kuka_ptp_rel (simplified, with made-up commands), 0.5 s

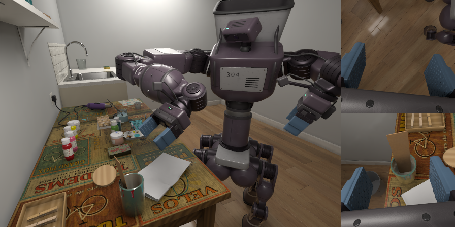R joints 103 59 -81 110 -150 100 108, 758 -203 218, 72 -49 -49, -56 -83 1, 80. L joints 75 74 -39 127 -77 80 -35, 547 165 224, -9 -41 -91, -97 23 0, 84. Torso joints 137. Camera 1144 13 450, -86 -36 -35, -38 93 -2

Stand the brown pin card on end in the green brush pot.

R: PTP_REL {A1 6.73, A2 0.57, A3 -5.39, A4 3.27, A5 4.90, A6 1.26, A7 4.15}
L: PTP_REL {A1 0.12, A2 0.24, A3 0.23, A4 0.30, A5 0.15, A6 0.00, A7 0.17}
SET_torso({t1 -0.8})
